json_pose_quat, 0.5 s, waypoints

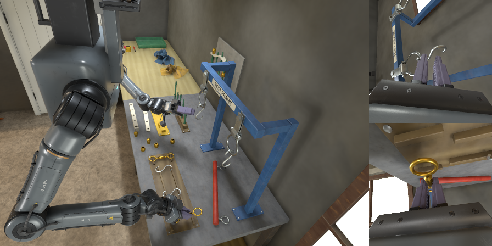R 376 -266 61, 71 15 -69, -20 98 0, 12. L 408 112 307, 74 -60 31, 63 45 -63, 16. Base. Camera 238 -751 941, 13 77 -63, 99 -9 9
{"right": {"position": [0.376, -0.266, 0.061], "rotation": [0.392, -0.093, 0.914, 0.040], "gripper": 0.012}, "left": {"position": [0.408, 0.112, 0.307], "rotation": [0.617, -0.015, 0.589, -0.522], "gripper": 0.016}, "base": [0.000, 0.000, 0.000]}

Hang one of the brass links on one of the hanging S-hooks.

{"right": {"position": [0.447, -0.251, 0.138], "rotation": [0.641, -0.081, 0.760, 0.068], "gripper": 0.000}, "left": {"position": [0.344, 0.101, 0.218], "rotation": [0.539, -0.051, 0.771, -0.334], "gripper": 0.026}}
